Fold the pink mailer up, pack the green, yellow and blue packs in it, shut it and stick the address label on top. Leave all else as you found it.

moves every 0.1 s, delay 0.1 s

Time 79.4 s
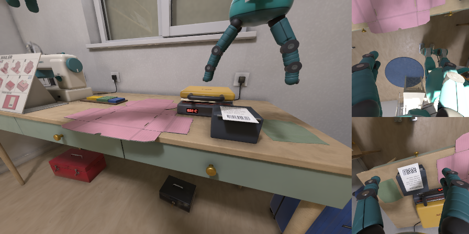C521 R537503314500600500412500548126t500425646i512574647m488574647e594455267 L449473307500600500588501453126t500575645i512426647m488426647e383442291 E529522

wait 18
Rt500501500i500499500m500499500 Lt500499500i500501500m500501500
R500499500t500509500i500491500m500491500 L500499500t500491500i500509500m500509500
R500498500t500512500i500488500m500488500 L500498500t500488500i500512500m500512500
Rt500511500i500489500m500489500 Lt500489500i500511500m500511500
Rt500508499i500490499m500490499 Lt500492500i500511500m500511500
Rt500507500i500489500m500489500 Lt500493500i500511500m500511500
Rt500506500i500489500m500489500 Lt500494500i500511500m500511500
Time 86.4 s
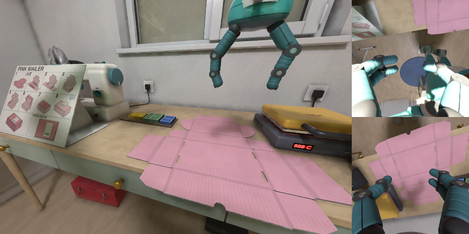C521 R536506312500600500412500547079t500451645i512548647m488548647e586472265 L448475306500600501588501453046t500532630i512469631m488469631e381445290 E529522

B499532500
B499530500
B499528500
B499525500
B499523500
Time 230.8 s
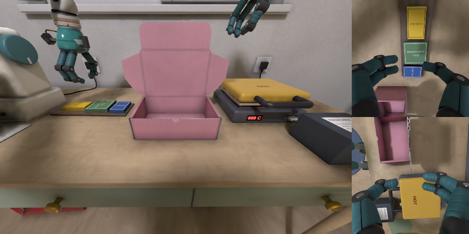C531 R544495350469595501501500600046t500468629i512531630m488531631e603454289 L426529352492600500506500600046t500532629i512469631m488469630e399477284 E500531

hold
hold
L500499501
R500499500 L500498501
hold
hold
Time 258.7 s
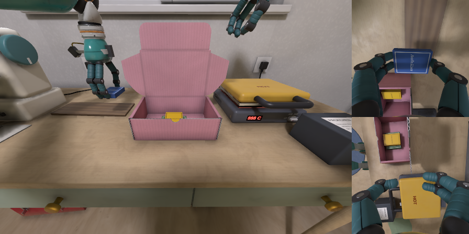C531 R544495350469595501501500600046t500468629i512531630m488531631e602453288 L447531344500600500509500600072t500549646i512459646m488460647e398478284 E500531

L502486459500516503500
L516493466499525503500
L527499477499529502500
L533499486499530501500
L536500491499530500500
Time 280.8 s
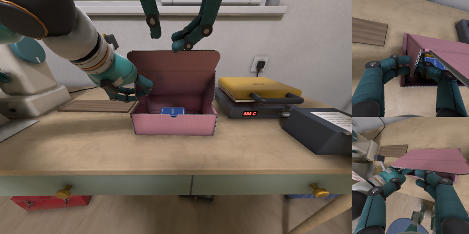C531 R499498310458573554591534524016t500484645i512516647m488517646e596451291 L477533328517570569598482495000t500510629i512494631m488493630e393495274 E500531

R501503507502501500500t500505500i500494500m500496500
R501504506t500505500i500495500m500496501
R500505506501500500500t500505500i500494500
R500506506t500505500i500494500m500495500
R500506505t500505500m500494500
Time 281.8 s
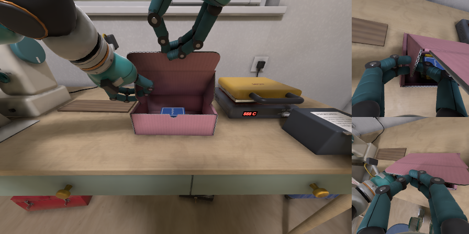C531 R499502314459570558591533525000t500495645i512504647m488505646e596455292 L477533328517570569598482495000t500510629i512494631m488493630e393495274 E500531

Rt500512494i500490495m500492496
hold
Ri500491496m500493497
Lt500493496i500507496m500507496
Ri500492496m500494497 Lt500498499i500503499m500502499
Lt500501500i500499500m500499500
Rt500504498i500497499m500499500 Lt500502500i500498500m500498500
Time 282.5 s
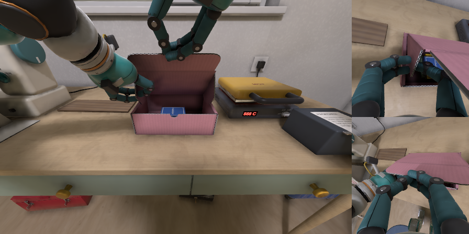C531 R499503314458569559591533526000t500497644i512503646m488504645e596456292 L477533328517570569598482495000t500510630i512494631m488492631e393495274 E500531

Rt500500499i500501500m500502501 Lt500503500i500496500m500497500
Lt500504500i500495500m500496500
Ri500499500 Lt500506500i500491500m500492500
Rt500505498i500495498m500497498 Lm500492500
Rt500510495i500492496m500493496 Lm500495500
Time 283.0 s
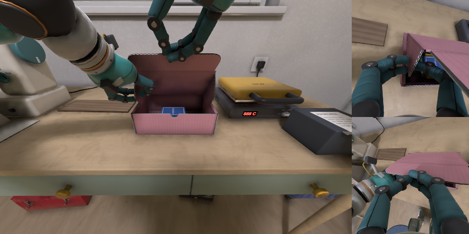C531 R499503314459569559591532526000t500496644i512504646m488505646e596456292 L477533328517570569598481495013t500516630i512487631m488486631e393495274 E500531

Ri500491496m500492497 Lm500499500
Rt500507496i500494497m500495498
Rt500501500i500499500m500501501
Rt500500501i500501500 L500499500
L497495495500502502500
Rt500504498i500497498m500497499 L494489490500504503500
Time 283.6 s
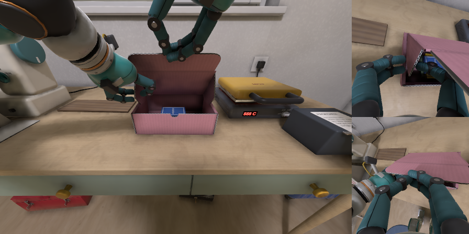C531 R499503314459569559591532525000t500496644i512504646m488505646e596456292 L477532328517570569598482494018t500518630i512483631m488483631e392494274 E500531

Rt500509495i500492497m500493497 L489485488499505503500
Rt500510494i500491496 L482484490497504502500
Rt500510495m500493497 L470485495493503499500
Rt500508497i500494498m500495498 L462485500487502496500
Rt500509496i500493497m500494497 L468485511481502494500
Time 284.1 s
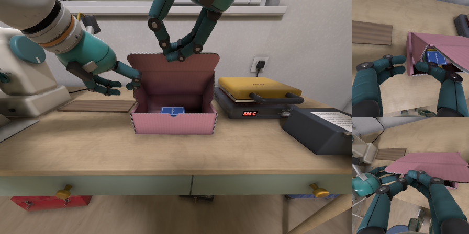C531 R499503314459569559591533526000t500497643i512502645m488503645e596456292 L466525323520576562598483488018t500518630i512483631m488483631e380480265 E500531

Rt500510495 L480484523476502493500
Rt500507497i500494497m500496498 L497486532474503494500
Ri500493497 L512489537474504495500
Rt500509496m500495498 L523494537475504495500
Rt500510495i500491496m500493497 L531497537479504496500
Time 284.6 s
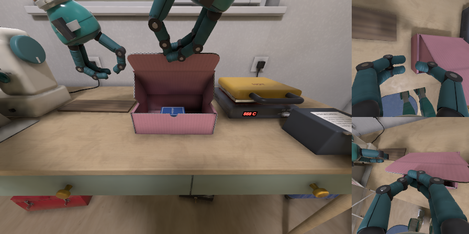C531 R499503314459569559591532525000t500497644i512503646m488504645e596456292 L463519337531592523595470494018t500518630i512483631m488483631e390474278 E500531

L536502534485503497500
L541508528493501498500
Ri500492496m500494497 L543513522500499498500
L545515520505498499500
L545516518506498499500
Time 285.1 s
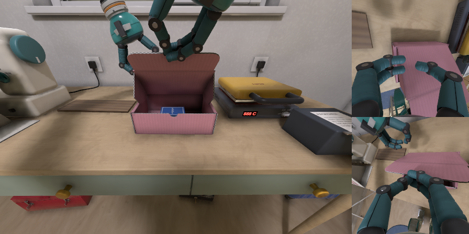C531 R499503314459569559591532525000t500498644i512502646m488504645e596456292 L484522352536593506593464496018t500518630i512483631m488483631e416477293 E500531

L545515517506499499500
L545515517507498499500
L545516517507498499500
L539519514506499499500
L528526508504499499500
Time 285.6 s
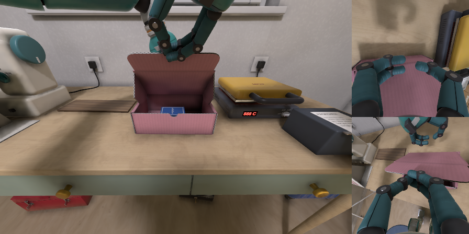C531 R499503314459569559591532525000t500498644i512502646m488504645e596456292 L509530361537591516593463494018t500518630i512483631m488483631e437480297 E500531

L516530502503499499500
L506529497
L500522493
L499511490
L499504490
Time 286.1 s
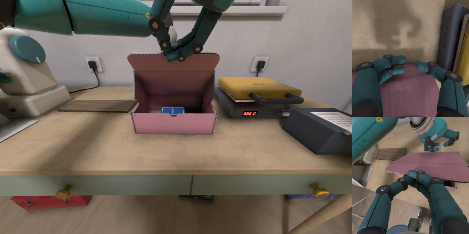C531 R499503314459569559591532525000t500498644i512502646m488504645e596456292 L515543360538590519592462494018t500518630i512483631m488483631e438487296 E500531

hold
hold
hold
R500505502501500500500
R500509502503500500500
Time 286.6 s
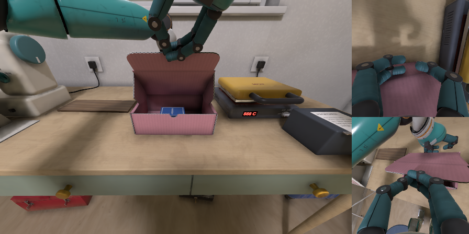C531 R499503313458569559591533526000t500498644i512502646m488504645e596456292 L515543359538590519592462492018t500518630i512483631m488483631e437487296 E500531

R500512500e497506502
R500514500502501499500
R500514501502501499500
R500515502
R500516503501501499500
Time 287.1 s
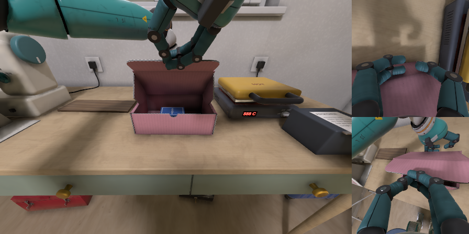C531 R499507311458566562591531528000t500498643i512502645m488504645e595459293 L515543359539590519592462492018t500518630i512483631m488483631e437487296 E500531

R500516504502501499500
R500515504502501500500 Lm500499500
R500514502502501500500
R500513501503501500500
R500513501
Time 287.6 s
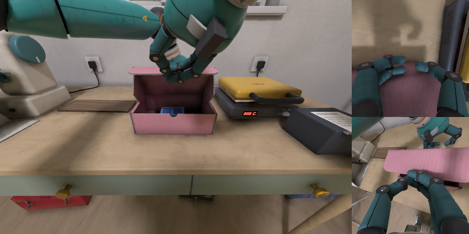C531 R499514311459563565591530529000t500498644i512501645m488503645e594466294 L515543358538590519592462492018t500518630i512483631m488483631e437487296 E500531

R500512502502500500500 L500501498
R500512503
R500511504499500500500
R500510506497500500500 Lm500500499
R501511507494500500500e503497499
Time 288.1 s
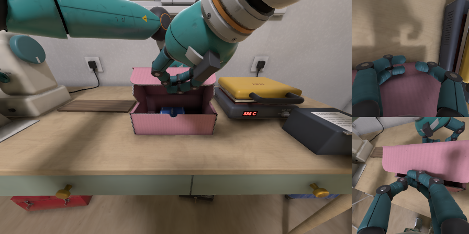C531 R499520312458564565591530529000t500498644i512501645m488503645e594470293 L515543358538590519592462493018t500518630i512483631m488483631e437487296 E500531

R501511508491501500500
R500510508489501500500
R500510508489500500500
R501509508488500500500
R501507509488500500500 Lm500500501
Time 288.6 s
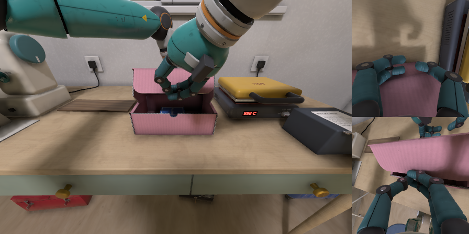C531 R499525316459575552591534523000t500498644i512501645m488503645e596467293 L515543358538590519592462493018t500518630i512483631m488483630e437487296 E500531

R500505509488500500500
R500505509488500501500t500504498i500497499m500498499
R500504509489500501500t500499500i500501500m500501500
R501502508491500500500i500501501e499492500
R500501505495500500500e498493500
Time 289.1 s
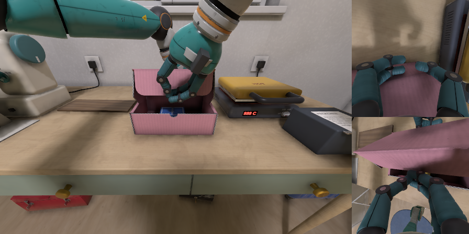C531 R499527319458583536591539515000t500496644i512502645m488505645e596464293 L515543358538590519592462493018t500518630i512483631m488483631e437487296 E500531

Ri500501501
hold
Ri500501500
R500500501 L500500499
Rt500500499i500502500 L500495499m500501500
L498489498
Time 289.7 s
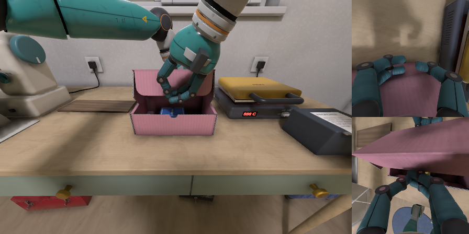C531 R499528319458584535591539515000t500496644i512502645m488505645e596464293 L515543358538590519592462493018t500518630i512483631m488483631e437487296 E500531

Ri500502501 L493483494496500500500
L488481489493501501500
L491481484
L496482481498500500500
L499482480m500499500
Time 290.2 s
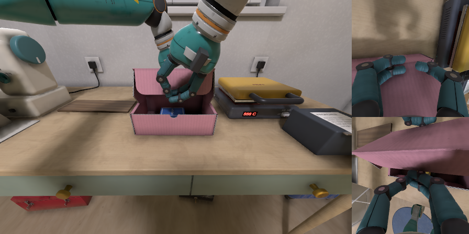C531 R499527320458584535591539515000t500495643i512502645m488505645e596464293 L511534353538592514593463494017t500518630i512483631m488484631e430482296 E500531

Ri500502501 L500483480
Rt500499500 L500484482
L500487484
Ri500502501 L500494490m500499500
L501501495
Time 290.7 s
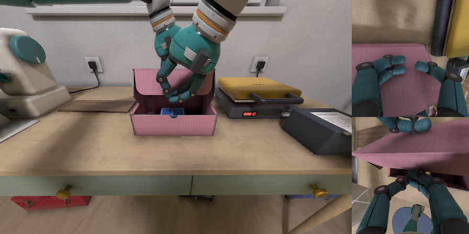C531 R499528320458584535591539515000t500495643i512502645m488504645e596464293 L511525343538592513593463494018t500518630i512483631m488484631e425479295 E500531

R500500501
Lm500498500
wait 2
L500504499m500498501
L500506499
R500499500 L500507498
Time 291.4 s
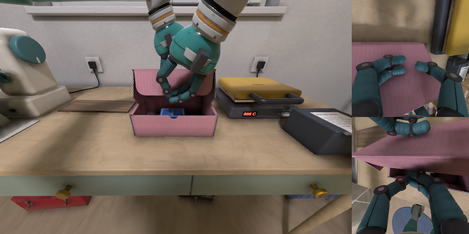C531 R499528320458584535591539515000t500495643i512503645m488504645e596464293 L511526343538592513593463494018t500518630i512483631m488483630e425480295 E500531

R500498499 L500508498m500498502
R500497497 L500508498
R500497496 L500508498
R500496495 L500508498500499499500
R500496496500499500500 L500507498
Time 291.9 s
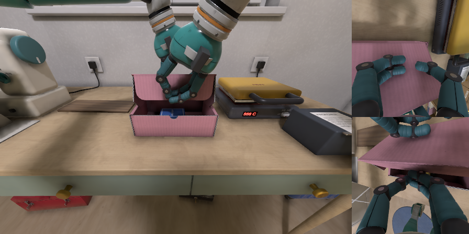C531 R499527318458584535591539515000t500495643i512503646m488504645e597463292 L511527342537592513593463495018t500518630i512483631m488484630e425481295 E500531

R500497498 Lm500497502
hold
Rt500501500
Lm500497502
hold
R500502500501500500500 L500506499
R499505499502500500500 L500506498
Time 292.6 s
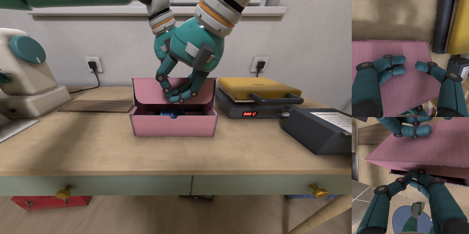C531 R499526316458584534591539515000t500495643i512503646m488505645e597463292 L511528341538592513593463495018t500518630i512483631m488483631e424481295 E500531

R499508498503500500500 L500507497
R500509498504500500500 L500507497
R500509498503500500500 L500507497
R500508498 L500507496
R499508499 L500507496
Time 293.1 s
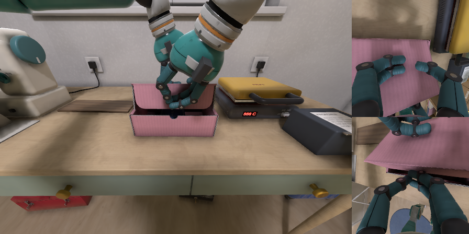C531 R499530315458582538591538517000t500495643i512503646m488505645e597467292 L511530340538592513593463495018t500518630i512483631m488483631e423482294 E500531

R499507499499500500500 L499507496m500498501
R499505499 L499507495
R499503498 L500508495
R500503498 L500508496
R500503498502500501500 L500508496
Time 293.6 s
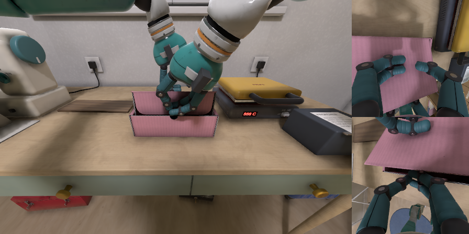C531 R499534314458583537591538517000t500495643i512504646m488505645e596469292 L511532338538592513593463495018t500518630i512483631m488483631e422483294 E500531

hold
R499499500501500500500
hold
Ri500499500 Lm500497501
R500499500i500499500 Lt500496500i500505500m500503501
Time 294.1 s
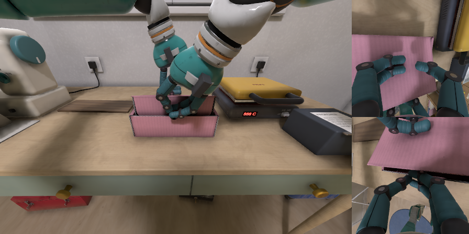C531 R499534313458582538591538517000t500495643i512504646m488505645e597470292 L511532337538592513593463495018t500518630i512483631m488484631e422484294 E500531

R501497496t500496501i500504500m500504501 Lt500495500m500505500
R503495491t500487502i500513501m500511501 L501505498t500495500i500505500
R505493488t500482502i500518501m500515501e505494499 L501506497500499500500t500496500i500506500m500505500
R508492487499499500500i500515501m500513501e508491497 L501507496t500497500i500505500m500505500
R519486493497499501500e522484488 L501508497t500497500i500506500m500505500
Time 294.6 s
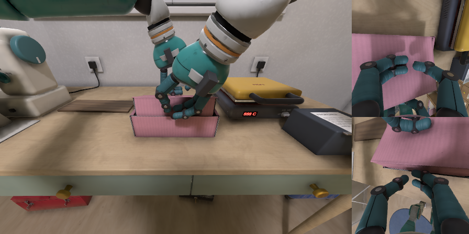C531 R501532309458582539591538517017t500482645i512516647m488515646e599468291 L511533337537592513593463495006t500512630i512490631m488490630e422484294 E500531

R531480500496499502500e535476478 L501508497500499499500t500496499i500505499m500505500
R540478505495499503500e541472470 L501511497t500496500
R542476507494499503500 L501512497t500496500i500502500
R542475509494499503500t500501500i500499500 L501509498t500500499i500501499
R542475509494498503500 L501508498t500497497i500504498m500503499
